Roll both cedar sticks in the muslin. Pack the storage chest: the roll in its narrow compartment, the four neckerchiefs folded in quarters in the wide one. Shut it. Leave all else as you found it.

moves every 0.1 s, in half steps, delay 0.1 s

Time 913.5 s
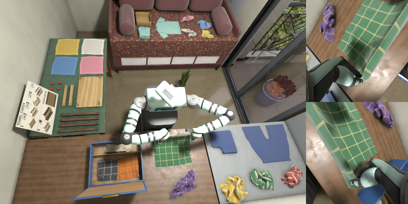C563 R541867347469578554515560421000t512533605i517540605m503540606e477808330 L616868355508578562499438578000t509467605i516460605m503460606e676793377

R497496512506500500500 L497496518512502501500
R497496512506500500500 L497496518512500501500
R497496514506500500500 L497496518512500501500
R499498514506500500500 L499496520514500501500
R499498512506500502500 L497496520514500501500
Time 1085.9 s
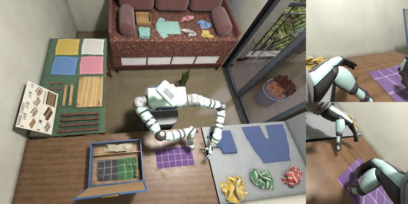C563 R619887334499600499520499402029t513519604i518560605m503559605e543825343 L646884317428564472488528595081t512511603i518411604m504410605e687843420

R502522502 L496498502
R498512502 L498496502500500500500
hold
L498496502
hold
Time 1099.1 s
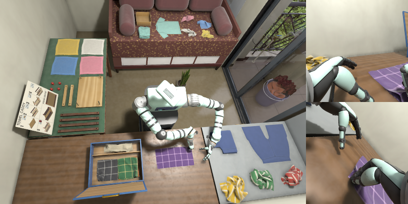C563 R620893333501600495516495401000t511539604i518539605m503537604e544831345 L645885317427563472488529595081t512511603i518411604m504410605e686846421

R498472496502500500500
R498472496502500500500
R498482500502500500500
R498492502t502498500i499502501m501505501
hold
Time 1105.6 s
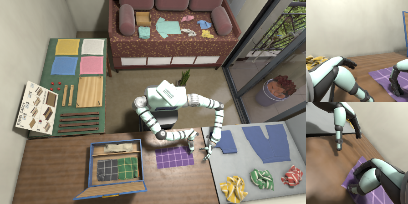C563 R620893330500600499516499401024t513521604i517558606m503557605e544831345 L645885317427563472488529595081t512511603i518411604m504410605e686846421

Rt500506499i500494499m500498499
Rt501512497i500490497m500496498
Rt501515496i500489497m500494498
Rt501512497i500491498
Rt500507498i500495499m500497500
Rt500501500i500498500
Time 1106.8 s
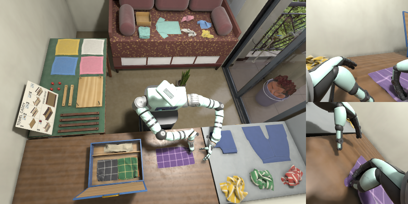C563 R621894330500600500516500401006t513530603i517548604m503550605e544832345 L645885317427563472488529595081t512511603i518411604m504410605e686846421

R498498500t500507498i500496499m500497499
Rt501512496i500493497m500496498
Rt501511496i500493498m500496499
R498500502
hold
Rt501510497i499493498m500497499
R498500502t501510496
Rt501511496m500496499
Ri500492497
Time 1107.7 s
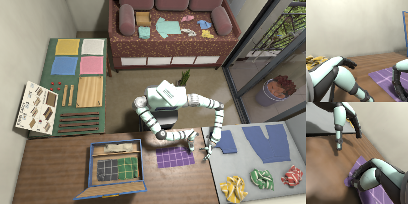C563 R621894330500600499516499401000t513533603i518545604m503545604e544832345 L645885317427563472488529595081t512511603i518411604m504410605e686846421

hold
R498500500t501512496
Ri499492497
hold
Rm501496499
Rm501496498
hold
Rt501513495i499491497
hold
R496498502
R496496502
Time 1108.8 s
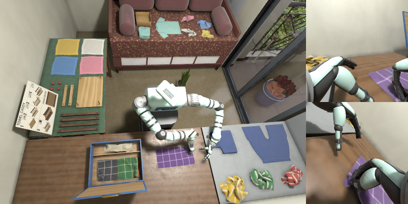C563 R621893329500600499516500401000t513533603i518545605m504545604e544832345 L645885317427563472488529595081t512511603i518411604m504410605e686846421

R496490502
R496484500498498498500
R496480500m500496499
R496478502498498500500
R496480502498498500500i499490496
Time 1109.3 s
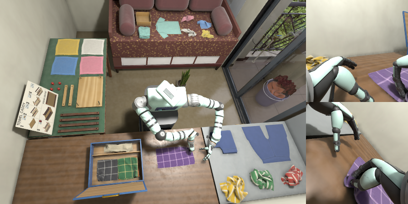C563 R620890329501600499517498401000t513533603i518545605m504544604e543830344 L645885317427563472488529595081t512511603i518411604m504410605e686846421

R498484502498500500500e502486498
R498486500498500500500m500496498e504480498
R498488500t501514495e504482498
R496492502e504486500
hold
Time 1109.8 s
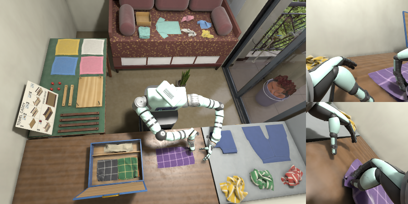C563 R620887329501600497518497402000t513533603i519545605m504544604e543826343 L645885317427563472488529595081t512511603i518411604m504410605e686846421

hold
hold
hold
R498496502
hold
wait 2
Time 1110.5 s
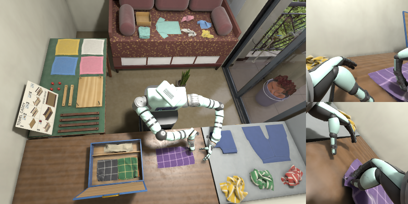C563 R620887329501600497518497402000t513534604i519545605m504544604e543825343 L645885317427563472488529595081t512511603i518411604m504410605e686846421

hold
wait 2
R498494502498500496500
R496490500497500490500
R494486498495500486500
R492482496495500482500
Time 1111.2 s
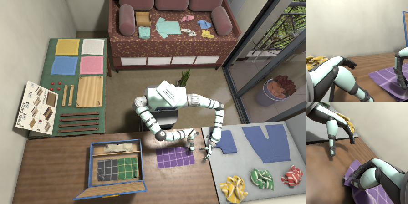C563 R620886328507600495518494402000t513534604i519544605m504544604e541824341 L645885317427563472488529595081t512511603i518411604m504410605e686846421

R492482496495500480500
R494482498495502480500
R494482498495502480500i498490496
R494482496495500482500
R494484496495500482500
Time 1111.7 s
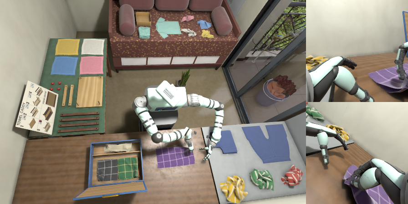C563 R619882327524597490515486402000t513534604i519544605m504544604e535824337 L645885317427563472488529595081t512511603i518411604m504410605e686846421

R494484498495500480500m500495498
R494482498493500480500
R492482496493502480500
R494484496495502480500
R494484496495500480500
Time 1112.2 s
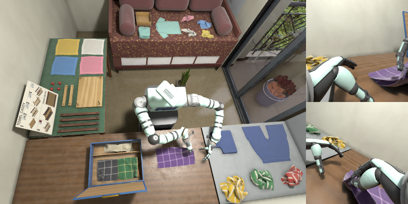C563 R619877325544589485510478403000t512534604i519544605m503544605e527826334 L645885317427563472488529595081t512511603i518411604m504410605e686846421

R494484498495500482500e474532497
R494484498495500482500e472546500
R494486498495500484500t502514494e478540501
R496488498495500486500e484530501
R496490500497500490500e488526503
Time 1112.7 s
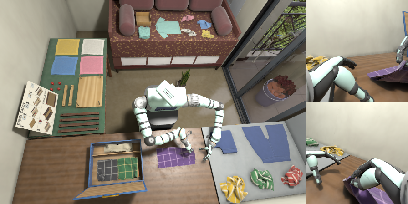C563 R618874324556581481507473404000t512534604i519544605m503544605e522834333 L645885317427563472488529595081t512511603i518411604m504410605e686846421

R496492500498502494500e492520504
Re498512502
R500496502498500498500
hold
hold
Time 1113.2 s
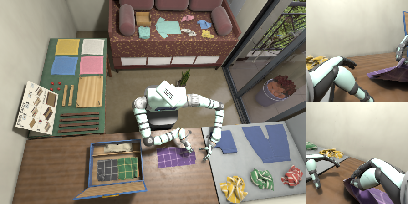C563 R618873324559578480505471404000t512534604i519544605m503544605e520838334 L645885317427563472488529595081t512511603i518411604m504410605e686846421

hold
L492498500
L486500497
L478502493
L472504490
L470506490
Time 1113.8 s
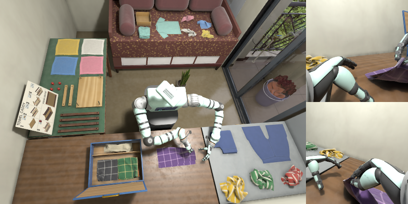C563 R618873324559578480505471404000t512534604i519544605m503544605e520838334 L642886316427563472488529595081t512511603i518411604m504410605e685847419

L470506492
L470504492
L470502490
L470502490
L470502490
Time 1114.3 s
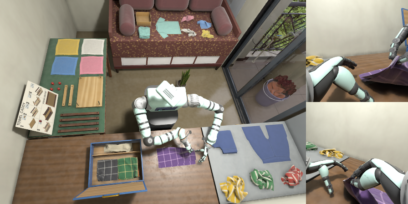C563 R618873324559578480505471404000t512534604i519544605m503544605e520838334 L634888313427563472488529595081t512511603i518411604m504410605e685847413

L473502488
L477500487
L481498483
L485498477
L489498473
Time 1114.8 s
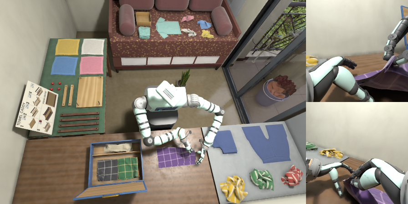C563 R618873324559578480505471404000t512534604i519544605m503544605e520838334 L628889308427563472488529595081t512511603i518411604m504410605e684846405

L493496474
L497494476
L499496482
L499496488
L498496494
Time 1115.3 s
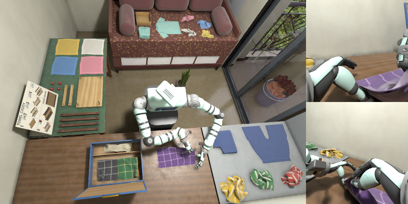C563 R618873324559578480505471404000t512534604i519544605m503544605e520838334 L627889302427563472488529595081t512511603i518411604m504410605e683847401

L500496498
L498496500
hold
hold
hold
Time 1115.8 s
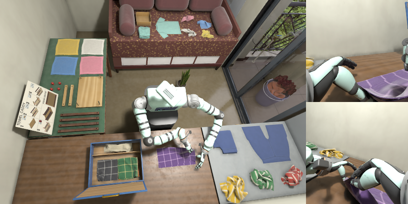C563 R618873324559578480505471404000t512534604i519544605m503544605e520838334 L627889300427563472488529595081t512511603i518411604m504410605e683847399

L498496504t500497501i500507501m500503500
L498496508498502500500t500495501i500509501m500505499
L498496508i500508501m500505500
L498496506498502498500t500495500i500506500m500505500
L496496506496502498500t500494500i500506500m500506500
L496496508494504498500t500494500i500506500
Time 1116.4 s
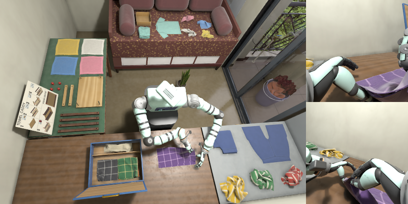C563 R618873324559578480505471404000t512534604i519544605m503544605e520838334 L627889302427563472490531595070t513503604i518423605m504418605e683849401

L496496508494504498500t500494500i500506500m500505500
L496496508496504498500t500494500i500506500m500505500
L496496508496504498500t500494500i500506500m500505500
L496496506494504498500t500494500i500505500m500505500
L496496508494506498500t500494500i500505500m500505500
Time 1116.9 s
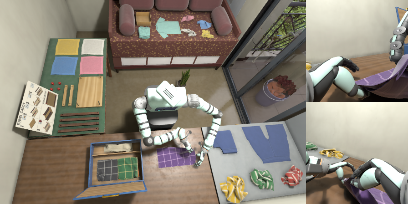C563 R618873324559578480505471404000t512534604i519544605m503544605e520838334 L626889303428563472494535594055t513495604i518431605m504425605e682852403

L496496508494506498500t500495500i500505500m500505500
L498496508494504498500t500495500i500505500m500505500
L498496508494504498500t500495500i500505500m500505500
L496496508494504500500t500496500i500505500m500505500
L496498506496504500500t500496500i500504500m500505500
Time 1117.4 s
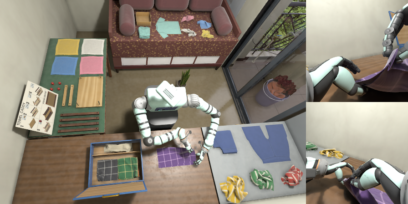C563 R618873324559578480505471404000t512534604i519544605m503544605e520838334 L626889305428563472499540592039t513488604i518439605m504432605e680856406

L496498506t500496500i500504500m500505500
L498498508498502498500t500496500i500504500m500505500e500500500
Lt500496500i500504500m500505500
L498498506t500496500i500504500m499505500
L498498508t500496500i500505500m499505500
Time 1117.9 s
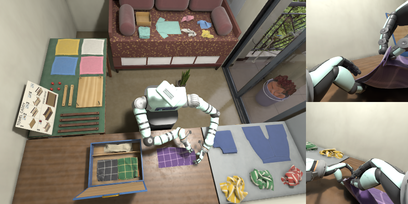C563 R618873324559578480505471404000t512534604i519544605m503544605e520838334 L626890306428563472501542591027t513482604i517445605m504440605e679858408

L498498508t500496500i500505500m500505500
L500498506t500496500i500505500m500505500
L498498506t500496500i500505500m500505500
L498498508t500496500i500505500m500505500
L498498508t500496500i500505500m500505500
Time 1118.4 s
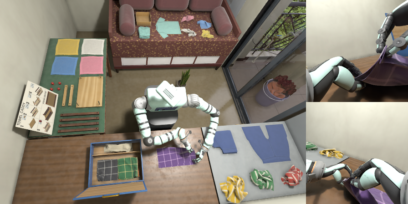C563 R618873324559578480505471404000t512534604i519544605m503544605e520838334 L626890308428563472501542591013t513476604i517453605m503448605e679858409

L498498506t500495500i500505500m500505500
L498498506t500495500i500506499m500505500
L498498506t500495500i500506498m500505500
L500498506t500495500m500505500
L500498508t500495500m500505500
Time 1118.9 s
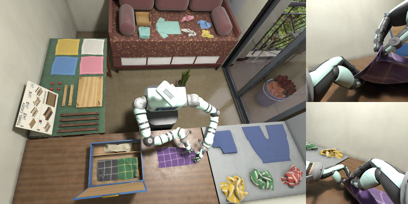C563 R618873324559578480505471404000t512534604i519544605m503544605e520838334 L626891309428563472501542591002t513471605i518459605m503455606e679858410

Lt500493499m500506499
L498496504t500495499i500501500m500502499
Lt501488496i499506498m501504497
Lt501482493i498511495m501506496
Lt502480493i498512495m501507497
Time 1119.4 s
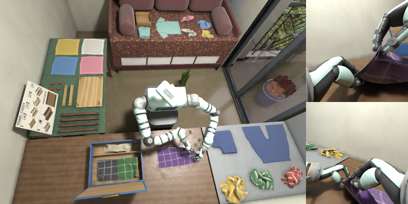C563 R618873324559578480505471404000t512534604i519544605m503544605e520838334 L626891310428563472501542591000t513470605i517458605m504458605e679859411

Lt502480492
hold
hold
R496496504502500500500 L492488500498504496500
R492494506 L486478495498508492500
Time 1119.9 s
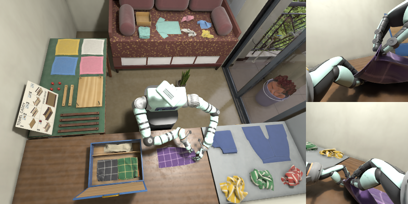C563 R618873324559578480505472404000t512534604i519544605m503544605e520838334 L625890310428564473503542591000t512470605i514459605m504459606e680858411

R490492507502498502500 L480466493501512488500
R487490509502496502500 L474458493501516484500
R487488511504498502500 L474456491501518482500
R487490511504498502500 L474456491501518482500
R485490509504498502500 L472458492501518484500
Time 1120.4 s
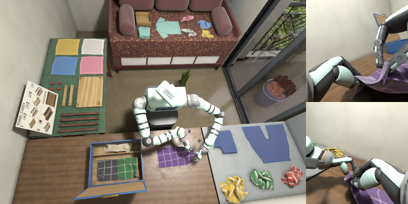C563 R615871326558580483507474404000t512534604i519544605m503544605e518837333 L620882308434573482520540589000t512470605i514458605m504459606e684846402

R483490509504498504500e486508499 L470460492501518484500e502452456
R478490507e480514501 L470464492499518482500
R474490505502498502500e474512499 L468470494499518482500
R470490502504498502500 L464476496501518482500
R468492500504498502500 L462480498501518482500
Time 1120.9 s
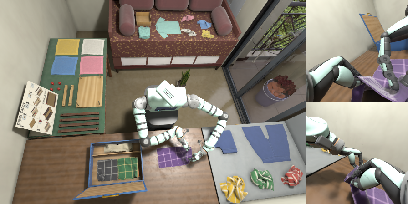C563 R610870327556582487510477403000t512534604i519544605m503544605e513839333 L612874306444583492541535584000t512470605i514458605m504458606e684833391

R466492500504498502500 L462482498501516482500
R464490500504498502500 L464482496501516482500
R464490502502496502500 L462482496501518484500
R464490502502496504500e466486492 L460482498501518484500
R466490500504498504500e468484492 L462484498499518482500
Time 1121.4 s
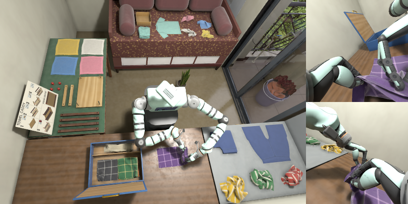C563 R600868327555583491513480403000t512534604i519544605m503544605e503839331 L603870305458591501559526576000t512470605i514458605m504458606e680828380

R466492500504498502500e466488494 L462484498499518482500
R464492500504498502500e464488496 L462484498501518482500
R464492500504498502500 L462486498501518482500
R466494500504498502500 L462488498501518484500
R468498500504498504500 L462494500501516484500
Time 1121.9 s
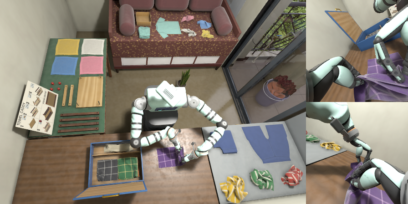C563 R590866326553585495515485402000t512534604i519544605m503544605e492835330 L592867304476597508576514563000t512470605i514458605m504458606e672825367

R468502500504498504500 L464498498499516482500
R470506500504498502500 L466502498499518482500
R470508500502498502500 L466506498501518482500i502512495
R470508500502498502500 L466508500501518482500
R470510500504498502500 L464506500499516484500
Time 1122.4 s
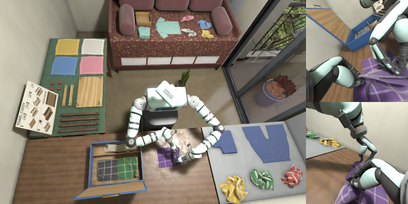C563 R582869326551586498518488402000t512534604i519544605m503544605e483835331 L584869303495599511587499549000t512470605i515458605m504458606e662823357

R470510498504498504500e470490504 L464506498499516484500
R472508500504498504500 L466508498501518482500
R472508500504496502500 L468510500501518482500
R472512500504496502500 L468512500499518482500t502481493
R472516500504498502500 L466512500499516482500
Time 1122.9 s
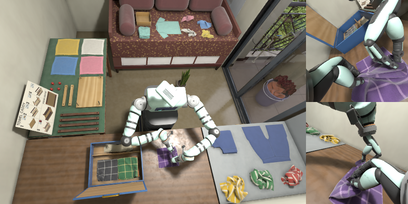C563 R574872325548587502520492402000t512534604i519544605m503544605e476833332 L576872302511599511592486535000t512469605i516458605m504458606e652822350

R474518501504498504500 L468516500501516484500
R474522501 L470520498501518484500
R476526501504498502500 L472524500499518482500
R478526501504498502500 L472524500499516484500
R480524501502498502500 L476522501499514486500
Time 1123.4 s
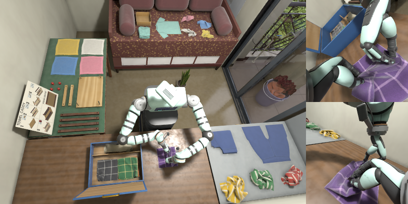C563 R567880325546589507522496403000t512534604i519544605m503544605e467836336 L567879302530595508593469518000t513469605i516457606m504458606e636823342

R486518501502498502500e488500505 L482516501499512488500
R490512501 L488510501500508492500
R494506502 L492506502500504496500
R498502504
hold
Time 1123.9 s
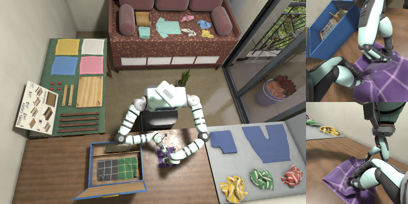C563 R564883325545589508523497403000t512534604i519544605m503544605e465836337 L564883302537593505592463512000t513469605i516457606m504458606e629824341

hold
hold
hold
R502498502
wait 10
R498500502 L496500500500502498500
R494502502 L492504500500502496500
R488506501 L488508501500500492500
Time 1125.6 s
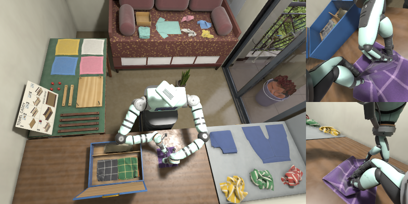C563 R564884325545589508523497403000t512534604i519544605m503544605e465836337 L564883301537593505592462512000t513469605i516457606m504458606e628824341

R484510501 L486510501501500490500
R484508501 L486510499501500490500
R486506501 L484508499500500492500
R486508501 L484508499501500490500
R486508501 L486508499501500488500
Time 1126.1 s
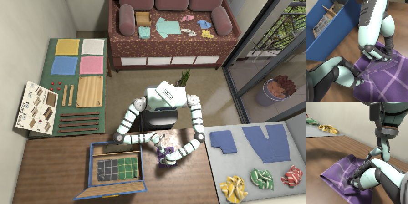C563 R560886324545589508523497403000t512534604i519544605m503544605e461837340 L560886301545589506589455511000t513469605i516457606m504458606e620824340

R486506501 L484506501501500488500
R486506501 L486506501501500486500
R488504501 L488504499501500488500
R492502504 L492500500501500490500
R496500504 L496498502500500494500
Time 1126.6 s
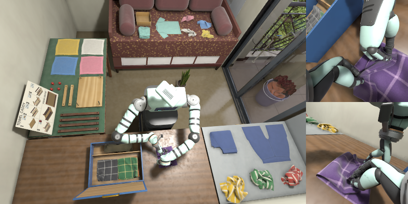C563 R555889324545589508523497403000t512534604i519544605m503544605e457837342 L556889300555583507583444510000t513469605i516457606m504458606e609825340

L498498502500500496500
R500498502
hold
hold
hold
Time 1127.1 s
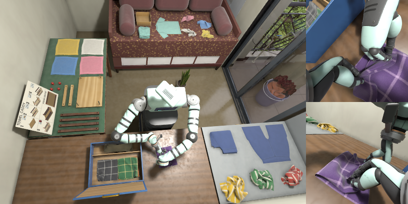C563 R555889324545589508523497403000t512534604i519544605m503544605e456837343 L555889300558581508580441510000t513469605i516457606m504458606e606825340

R502496502t502512495i498492496m501497498 L500496502t501484494i501511496m499505497
Rt501501499i499502499m500505500 L498496502500500502500t500495498i502498500m499496499
R502496500t500489500i499512500m500512500 L496498502500500504500t500508499i501488500m500487500
R502496498t500485501i499515500m500515500 L496498502500500506500t499513500i500484500m500482501
R502494498t500485501i499513500 L496498502498500506500t499514501i500484499m500486500
R502494498t500492501 L496498502498500504500t500508500i500491499m500493499
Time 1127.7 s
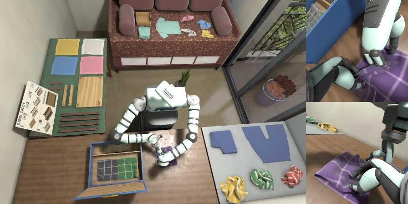C563 R555889323545589508523497403020t513524604i518556605m503557605e456837343 L554889300556583508582444510019t513476604i517446606m503444606e606825340

Ri500502500 L498498502500500504500t500503500
R502496500 L498498502500500504500
R502496500 L498496502500500504500
R502496500 L498496502500500504500
R494494500 L494496500500500506500
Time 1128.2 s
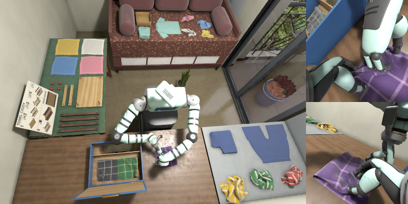C563 R555888323545589508523497403029t513518605i518560605m503560605e456837342 L553890300553585507584447511029t513482605i517440605m503440605e606826340

R486494501 L488494497498500506500
R482494501e486482505 L484494497498500508500
R478494501e484480507 L482494495499500510500
R476494501e479484511 L482492495499500510500
R474494501e477486513 L482492495497500510500
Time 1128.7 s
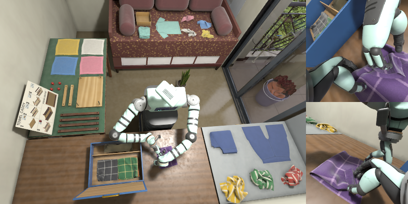C563 R549887322545589508523497403029t513518605i518560605m503560605e451833345 L548889298546589507588454511029t513482605i517440605m503440605e604827340

R474494501e477486515 L480492493497500510500
R474492501 L480492493497500510500
R476492501 L480492495497500510500
R478494501 L482492495498500508500
R484488501 L488486497500500506500
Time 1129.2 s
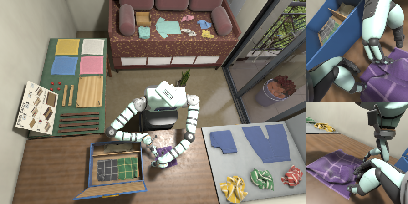C563 R542886322545589508523497403029t513518605i518560605m503560605e445829349 L541888295538592505592462512029t513482605i517440605m503440605e601827341

R490480503 L494476498
R496470502 L500468500
R502464502 L502462502e498476498
R502462502 L502460502
R502464502 L502464504
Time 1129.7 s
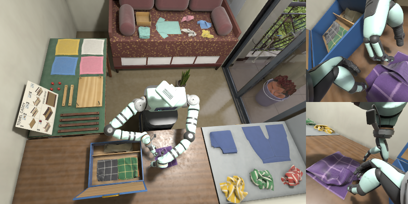C563 R540880322545589508523497403029t513518605i518560605m503560605e444824350 L540881294537593505592463512029t513482605i517440605m503440605e600824341

R502476502 L502478504
hold
L502496502
R502498502
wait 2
L506496504
